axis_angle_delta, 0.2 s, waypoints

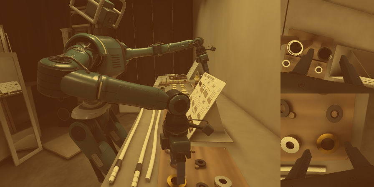R 410 -445 53, 0 1 -100, 19 -98 -1, 72. L 650 307 251, 26 0 -96, 0 -100 0, 56. Base. Camera 394 -874 388, -18 96 -23, 98 16 -7

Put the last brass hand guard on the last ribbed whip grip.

right position: -0.1 0.0 -1.7
left position: 0.0 0.0 0.0
